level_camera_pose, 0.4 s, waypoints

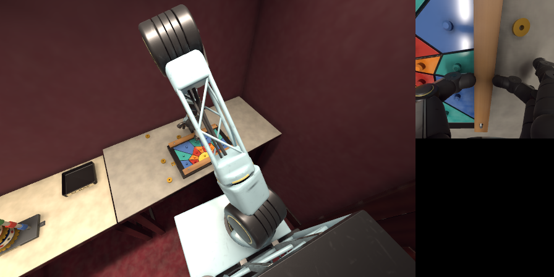R -92 806 666, -3 100 2, -51 -3 86, 27, tips 0 -28 159, 30 96 176, 0 23 160, -30 95 176. Base. Head -24 52. Camera 1705, 0 79 62, 100 0 0
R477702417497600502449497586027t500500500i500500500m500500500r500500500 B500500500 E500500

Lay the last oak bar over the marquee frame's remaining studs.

R477703417497600502450497586013t500516492m500476486
